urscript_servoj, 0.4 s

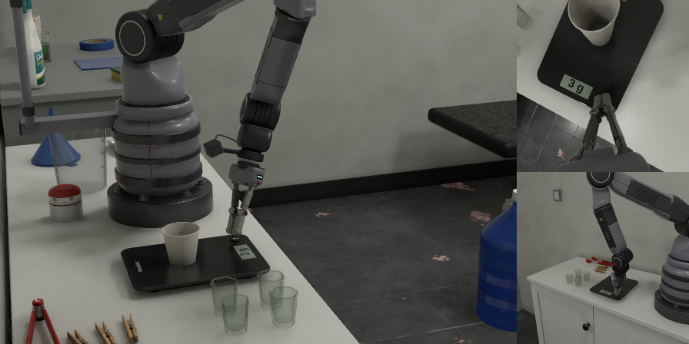R joints -38 60 143 -131 33 45, 244 87 44, 26 -32 -91, -78 -63 0, 0. Camera 1579 -246 571, -92 26 -30, 28 96 -3
servoj([-0.6657, 1.0421, 2.4952, -2.2797, 0.5802, 0.7820])
rq_move(255)

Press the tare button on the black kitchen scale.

servoj([-0.6658, 1.0686, 2.4834, -2.2974, 0.5899, 0.8026])
rq_move(254)
